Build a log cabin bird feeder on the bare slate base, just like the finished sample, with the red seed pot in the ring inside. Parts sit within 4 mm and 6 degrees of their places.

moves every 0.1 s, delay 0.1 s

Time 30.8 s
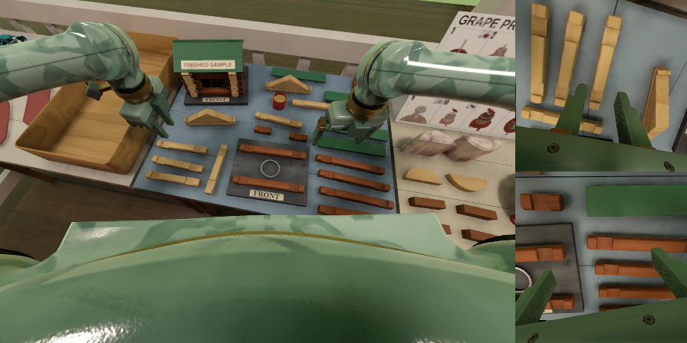C567 R555605318500600500600500502110e621542288 L438604326500600501517499599032e379541284

R500500500e502509504 L499500500e498510503
Re501507503 Le499508503
R500501499e501506503 Le499506503
Re500506503 L500501499
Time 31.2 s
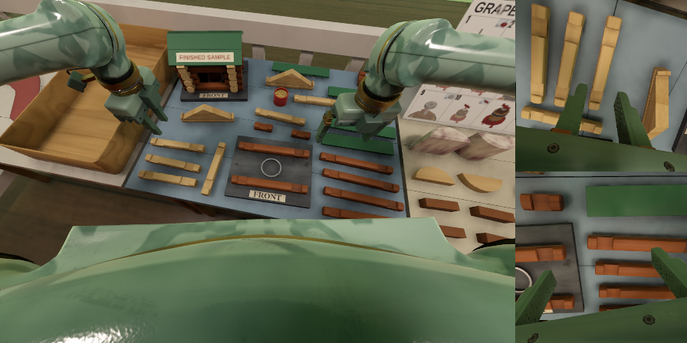C567 R555598316500600500600500502110e622539287 L438597324500600501517499599032e378538282

hold
Re500503502 Le500504502
hold
hold
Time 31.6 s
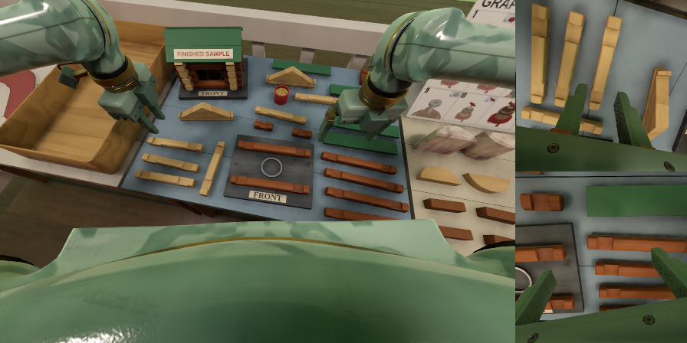C567 R555595314500600500600500502110e622537287 L438594323500600500517500599032e378536282

hold
L500501499
hold
hold
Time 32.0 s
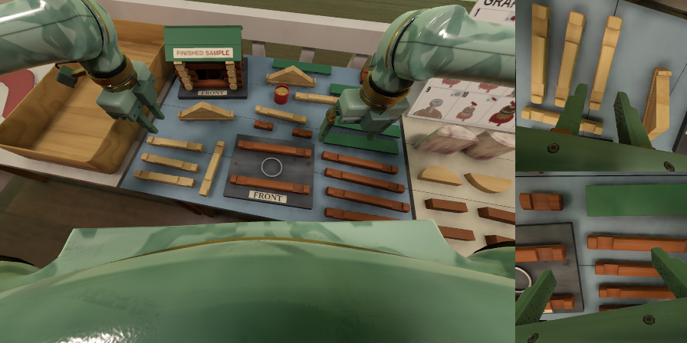C567 R555595314500600500600500502110e622537287 L438594323500600500517499599032e378536282

R500499507500495500460
R500498514500490500460
R500498520500486500460
R500499523500483500462
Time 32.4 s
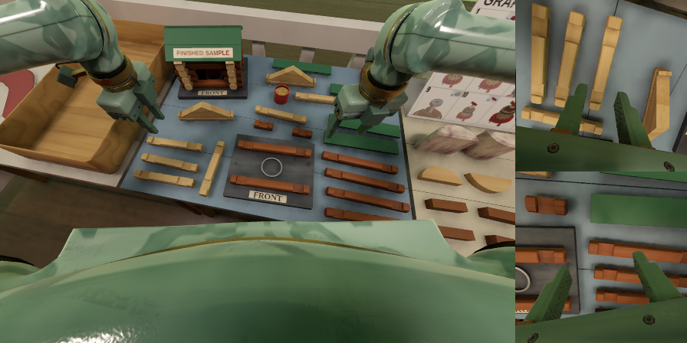C567 R555594321500600500598500518048e621538288 L438594323500600500517500599032e378536282

R499501524500482500500
R499502525500482500500
R499503525500481500500
R500503525501482500500
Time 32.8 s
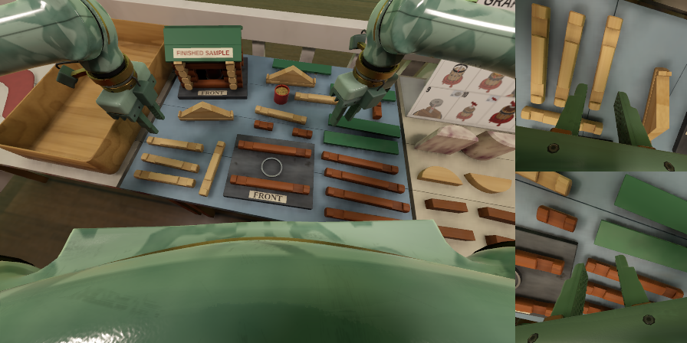C567 R555595330500600499591501541033e616540293 L438594323500600500517500599032e378536282

R500504525501482500500
R499504525501482500500
R499505525501482500500
R499506525500482500500
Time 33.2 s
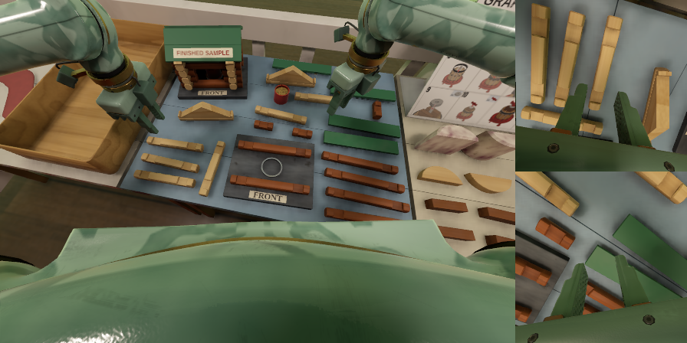C567 R555597341500600499577500563033e612543297 L438594323500600500517500599032e378536282

R499506525500482500500
R500506525501482500500
R500507525501482500500
R499508525501482500500
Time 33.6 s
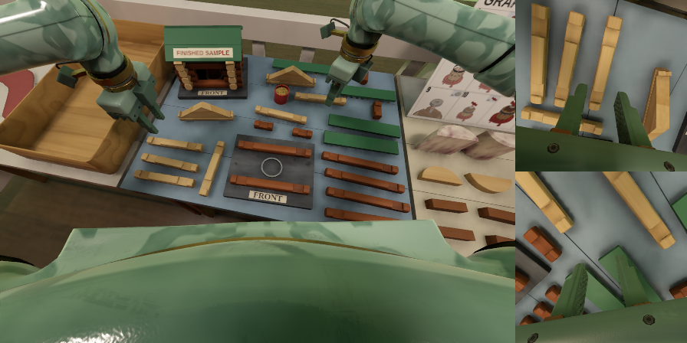C567 R554600352500600499558501582033e605546301 L438594323500600500517500599032e378536282

R499508525501482500500
R499509526501481500500
R499510525501481500500
R499511524501482500500
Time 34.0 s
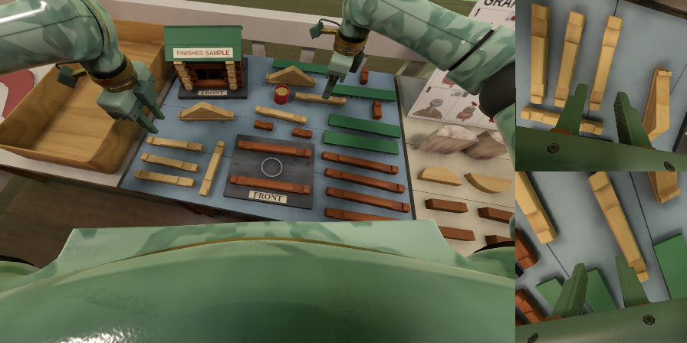C567 R554605364500600499530501595033e597550305 L438594323500600500517500599032e378536282

R500511520501485500500
R500510516501489500500
R500505509501494500500
R500501503
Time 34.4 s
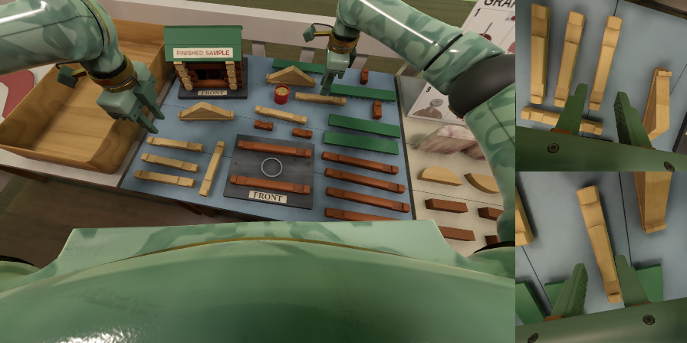C567 R554608369500600499517501599033e591553307 L438594323500600500517500599032e378536281

hold
hold
hold
R502511499
R503522498501500500500
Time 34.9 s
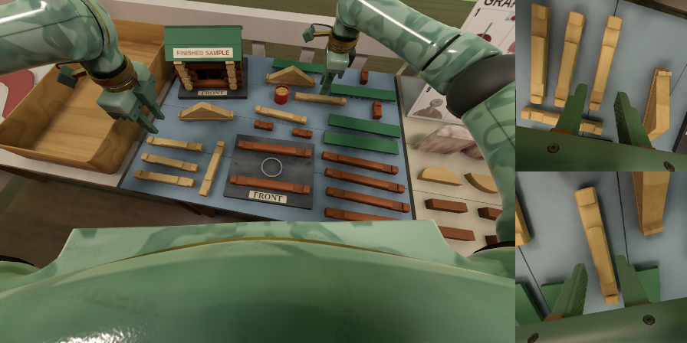C567 R554610369500600500517500599033e591553307 L438594323500600500517500599032e378536282

R502526498
R501521499
R500515500
R500509500
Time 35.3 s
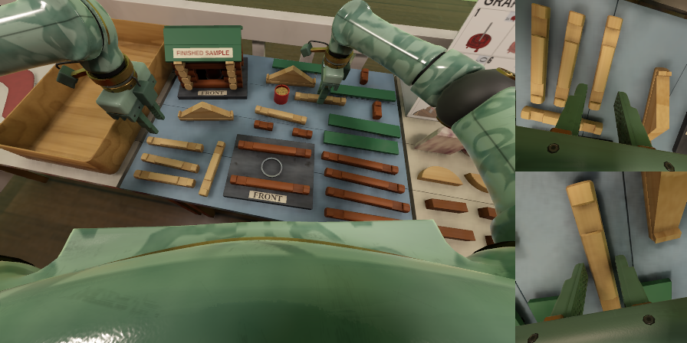C567 R555619369500600500517500599033e590558306 L438594323500600500517500599032e378536282

hold
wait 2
R500499500500500500467
hold
R500500499
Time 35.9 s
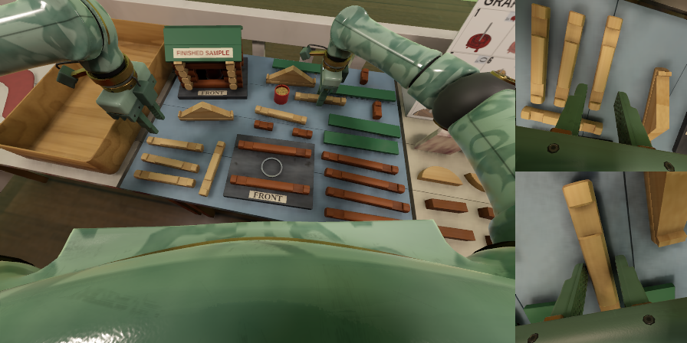C567 R555620369500600500517500599033e590559306 L438594323500600500517500599032e378536282

hold
hold
hold
hold
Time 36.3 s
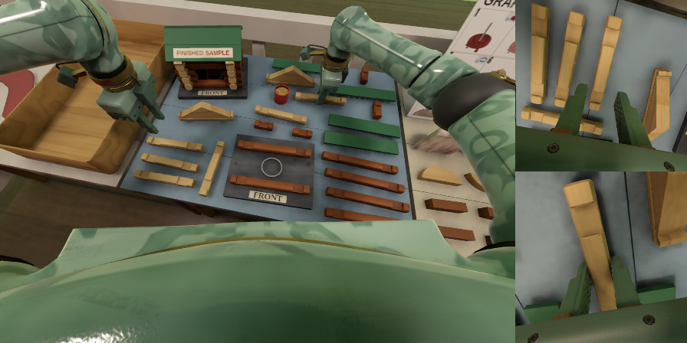C567 R555620369500600500517500599023e590559306 L438594323500600500517500599032e378536282

R500499500
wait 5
R500499499
hold
R500499499
hold
hold
R500487499500504500500
R500476500500508500500
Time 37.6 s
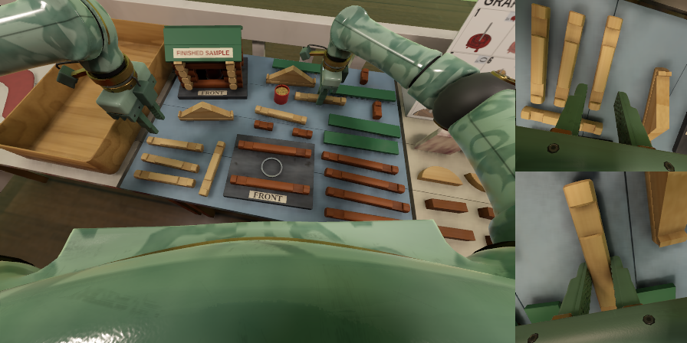C567 R555620369500600500517500598023e590558306 L438594323500600500517500599032e378536281

R501473500500512500500
R500477499500515500500
R500479499500517500500
R500479500500517500500
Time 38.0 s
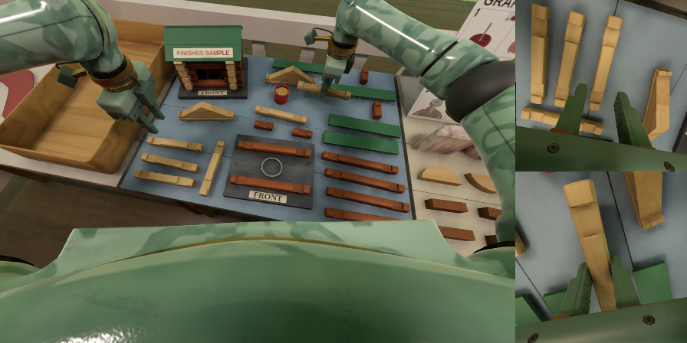C567 R555609369500600501536499593023e592552307 L438594323500600500517500599032e378536282

R500479500499517500500
R500480499499517500500
R500483499500515500500
R500487499500511500500
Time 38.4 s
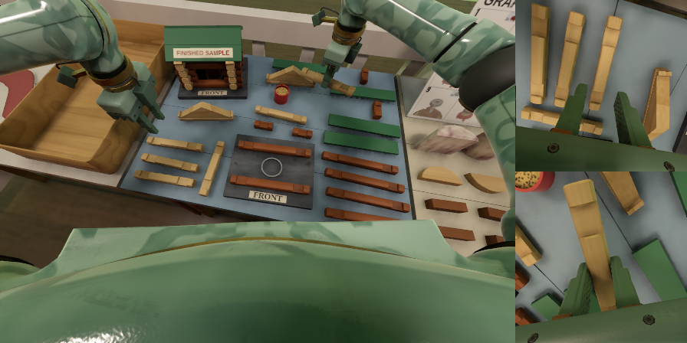C567 R555601369500600500558500581023e593548307 L438594323500600500517500599032e378536281

R500492500500506500500
hold
R500499500
hold
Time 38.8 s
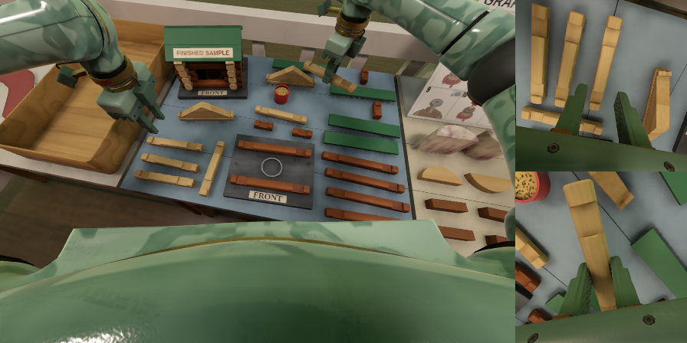C567 R555598369500600500564500577023e593546308 L438594323500600500517500599032e378536281

hold
B494495501
B483488502
L502498497500500501500 B473480503
B467476504
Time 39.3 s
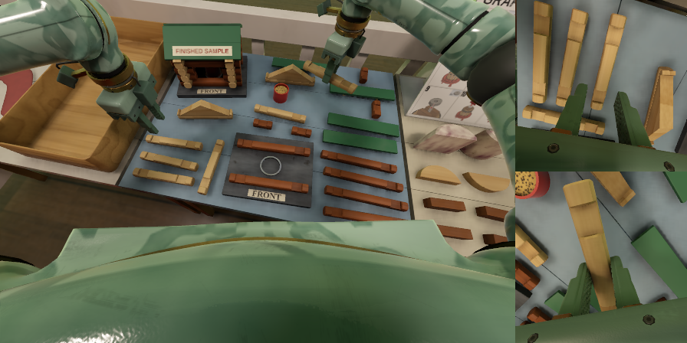C568 R555598369500600500564500577023e595546305 L438594322501600500517500599032e380536279

B467475504
B472479504
B480485503
hold
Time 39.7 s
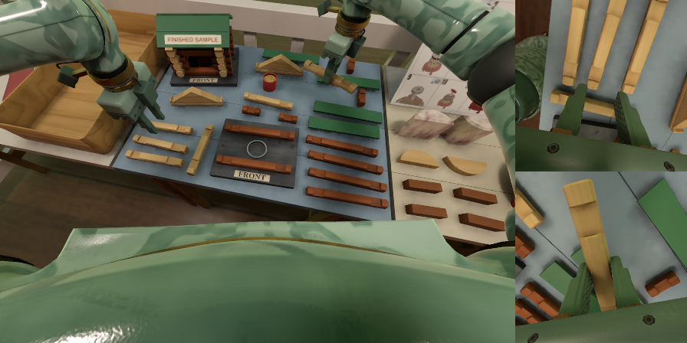C567 R555598369500600500564500577023e593546308 L437594323500600500517500599032e378536282

hold
hold
hold
hold
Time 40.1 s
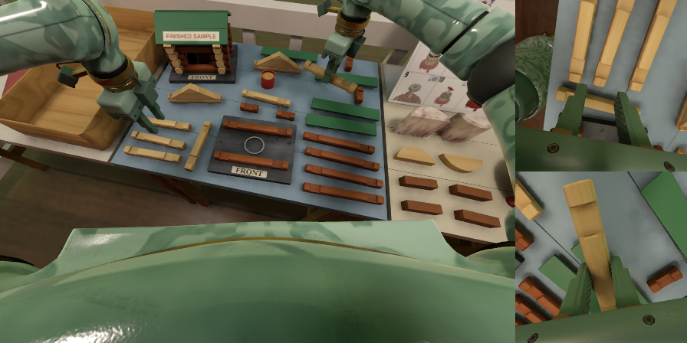C567 R555598369500600500564500577023e593546307 L438594322500600500517500599032e379536281

hold
hold
R493497491500505500500
R487494481500511500500
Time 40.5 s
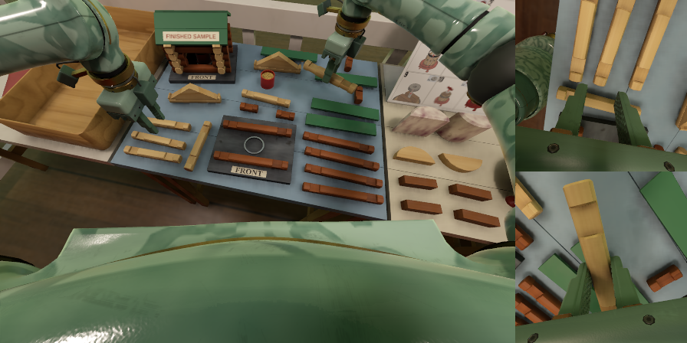C567 R554598368500600500566500575023e594546307 L438594322500600500517500599032e378536282

R481494473500516500500
R478496469500518500500
R476499466499519500500
R476500465499520500500
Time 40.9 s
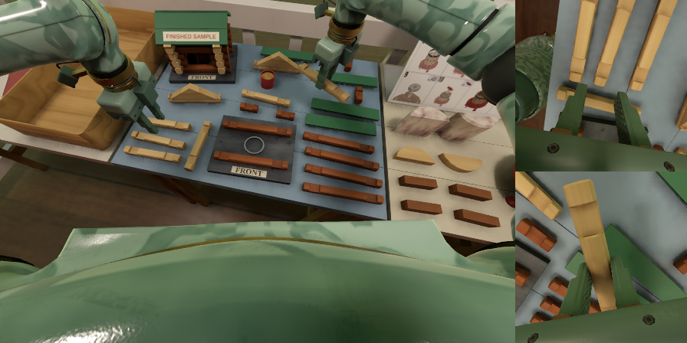C567 R546596358501600501580499560023e598544306 L438594323500600500517500599032e378536282

R475502466499520501500
R475503466499520501500
R475505466499520500500
R475506466500520500500
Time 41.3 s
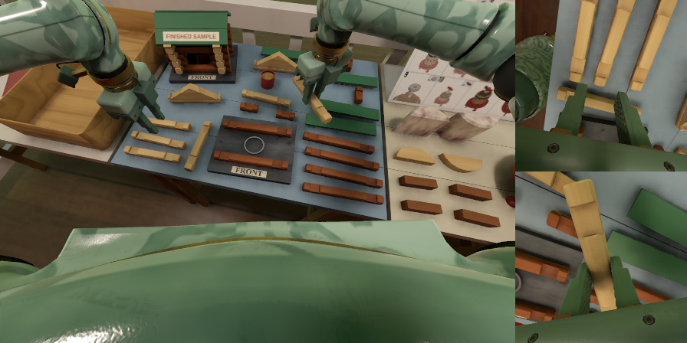C567 R536598344500600500594500534023e597541306 L438594323500600500517500599032e378536282

R475508466500520500500
R476509466500519500500
R476510466500519500500
R477512468499519501500
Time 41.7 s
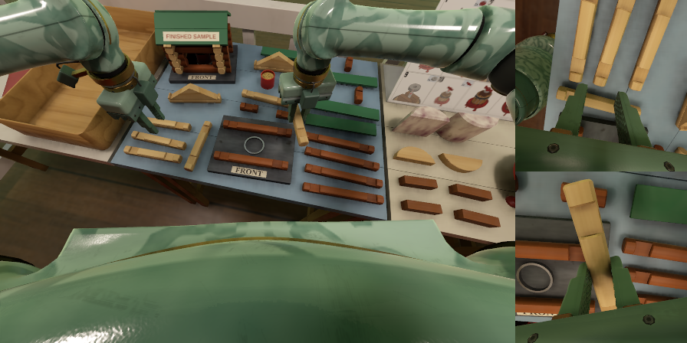C567 R525601330501600501600499506023e593540309 L438594323500600500517500599032e378536282

R480513472499517501500
R485511478500512500500
R491507487500507500500
hold
